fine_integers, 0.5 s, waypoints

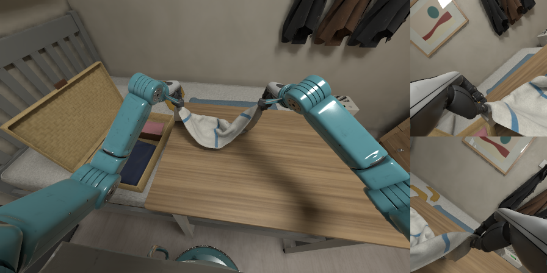R 630 -142 468, 27 12 -95, 96 -2 27, 0, tips 15 40 125, 21 52 126, 2 47 124. L 635 188 443, 27 -6 -96, -96 1 -27, 0, tips 15 -36 125, 22 -50 126, 3 -47 123. Base. Head 8 50. Camera 148 11 833, 64 9 -77, 14 -99 0
63047,-14244,46798,21251,21254,4286,0,1501,3960,12518,2144,5218,12617,240,4671,12446,63459,18809,44347,-20792,21180,-3504,0,1550,-3635,12463,2208,-4985,12555,262,-4664,12291,0,0,0,1389,8723

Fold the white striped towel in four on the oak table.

61578,-17515,52285,20932,20958,4249,0,1983,7908,10374,1837,2466,11177,541,3679,11823,62037,18005,49426,-20625,21031,-3860,0,2040,-7516,10453,1703,-2260,11047,472,-3973,11814,0,0,0,1385,8723
